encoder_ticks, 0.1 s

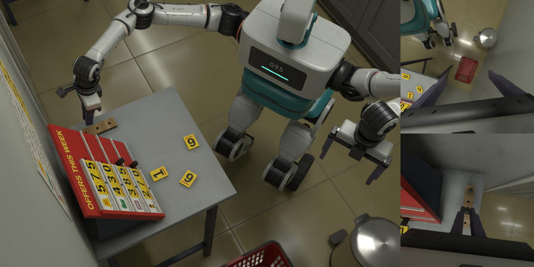R joints 109 51 -102 62 -87 90 38, 584 -461 97, 15 -8 -99, -48 -88 0, 16. L joints -12 136 38 87 -44 107 -155, 376 339 311, 0 0 -100, 0 100 0, 128. Torso joints 222. Camera 1073 293 1464, -42 -26 -87, -56 83 2
3284,2632,885,2751,1057,3071,2482,16,1909,3596,2483,3039,1549,3263,289,128,222

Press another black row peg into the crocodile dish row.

3345,2716,861,2972,1017,3057,2613,0,1910,3596,2483,3038,1549,3264,288,128,221
